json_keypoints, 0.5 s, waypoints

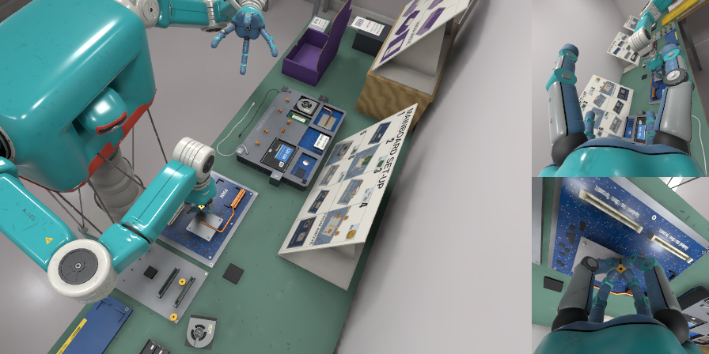R 403 -78 48, 0 -1 -100, 37 93 0, 9, tips 0 -12 122, 12 0 123, 0 11 123, -10 0 123. L 380 231 315, 31 -95 -7, -95 -31 5, 126, tips 0 73 123, 73 0 123, 0 -73 123, -73 0 123. Base. Camera 661 -440 866, -14 53 -84, 92 37 8
{"right": {"points": [403.3, -76.9, 168.0, 398.0, -91.3, 48.0, 408.8, -63.9, 47.9], "thumb": [0.0, -11.5, 122.0], "index": [12.2, 0.0, 122.7], "middle": [0.0, 11.3, 122.7], "ring": [-10.5, 0.0, 123.0]}, "left": {"points": [343.3, 344.8, 323.2, 311.1, 208.1, 318.1, 449.7, 253.9, 311.5], "thumb": [0.0, 72.7, 123.1], "index": [72.8, 0.0, 123.1], "middle": [0.0, -72.8, 123.1], "ring": [-72.8, 0.0, 123.1]}, "base": [0.0, 0.0, 0.000]}

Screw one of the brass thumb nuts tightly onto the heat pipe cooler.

{"right": {"points": [404.0, -78.4, 159.9, 399.7, -88.1, 40.0, 406.9, -69.4, 39.9], "thumb": [0.0, 0.2, 115.5], "index": [-6.8, 0.0, 111.7], "middle": [0.0, -7.6, 111.2], "ring": [9.2, 0.0, 110.7]}, "left": {"points": [343.2, 344.7, 323.2, 311.1, 208.1, 318.1, 449.7, 253.8, 311.6]}}
